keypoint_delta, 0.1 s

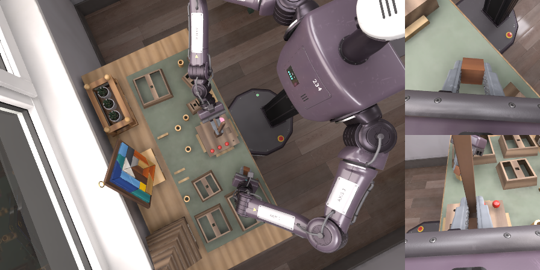R 72 1010 137, 37 52 -77, -90 0 -44, 11. L 213 1139 -46, 20 82 54, 94 0 -34, 31. Base. Camera 1191, 0 99 12, 100 0 0

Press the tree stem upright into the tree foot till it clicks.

R500505500490500496510500506 L500501500471499511529499490 B500500500
